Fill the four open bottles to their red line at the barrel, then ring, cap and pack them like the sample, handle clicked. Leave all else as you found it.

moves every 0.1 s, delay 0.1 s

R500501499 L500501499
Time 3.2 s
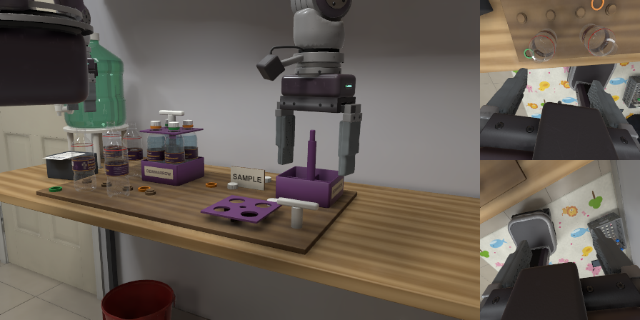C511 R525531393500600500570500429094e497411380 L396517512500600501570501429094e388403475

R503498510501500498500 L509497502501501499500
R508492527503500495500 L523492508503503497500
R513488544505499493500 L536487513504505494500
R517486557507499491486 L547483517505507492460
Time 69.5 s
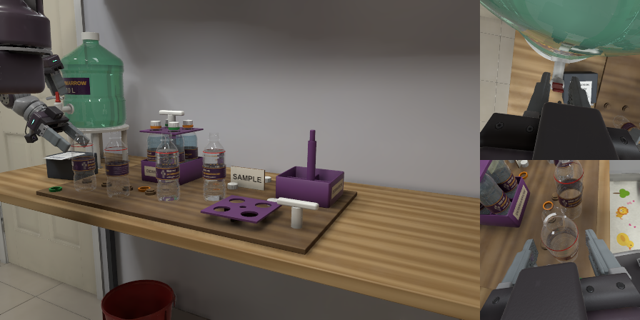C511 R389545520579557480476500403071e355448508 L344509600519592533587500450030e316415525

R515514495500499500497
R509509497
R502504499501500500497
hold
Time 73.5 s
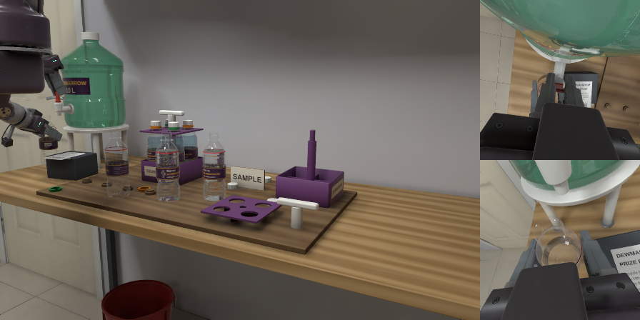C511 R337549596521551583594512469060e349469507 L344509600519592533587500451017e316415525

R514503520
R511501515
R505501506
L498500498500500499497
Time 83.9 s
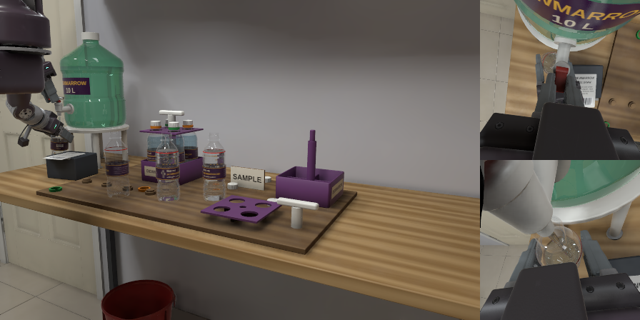C511 R341550603515553583594517472061e354470510 L340515593519592534587500450017e314414524

hold
hold
hold
hold
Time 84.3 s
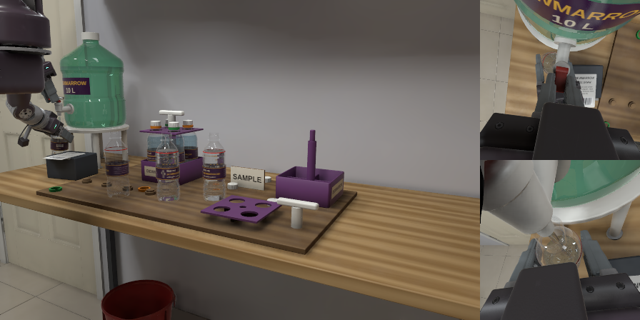C511 R341550603515553583594517472061e354470510 L340515593519592534587500450017e314414524

L499497499
L500491501
L502487504
L503486506
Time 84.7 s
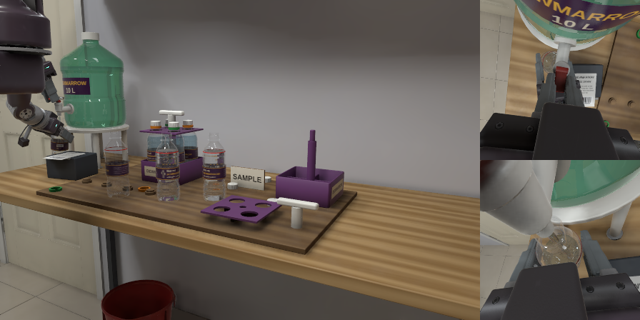C511 R341550603515553583594517472061e354470510 L341513594519593532587499451017e315413523

L501492504502500499508
L500495501502501499507
hold
L499498499500500500500
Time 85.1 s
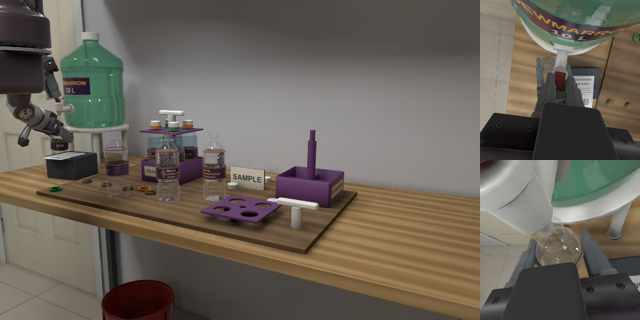C511 R341550603515553583594517472061e354470510 L342511596519592533587500450017e315413523

hold
hold
hold
hold
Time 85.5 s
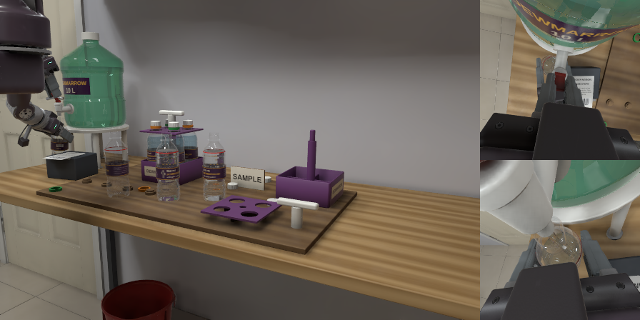C511 R341550603515553583594517472061e354470510 L342511596519593533587500451017e315413523

R499500498500500500497
R499499498500500500497 L498499498
hold
R499499498501500500497
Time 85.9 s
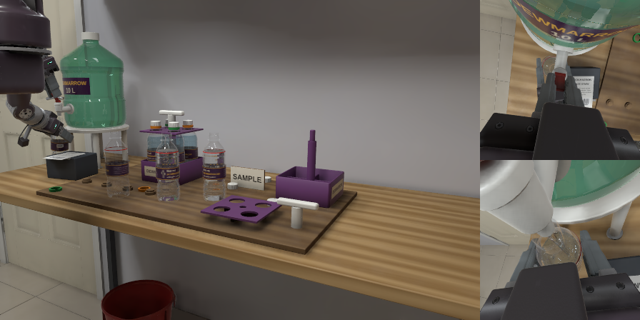C511 R341550603515553583594518472059e354470510 L342511596519592533587500451017e315413523

R499500498
hold
hold
hold
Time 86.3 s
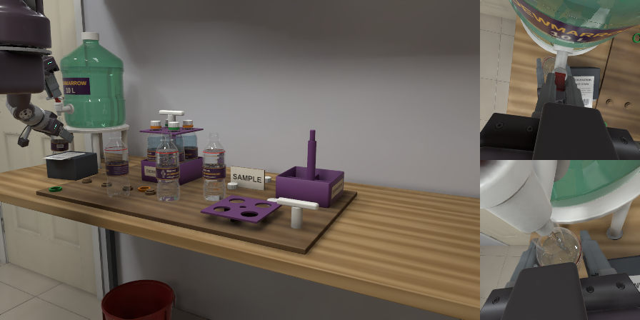C511 R341550603515553584594518472059e354471510 L342511596519592533587500451017e315413523

hold
hold
hold
hold
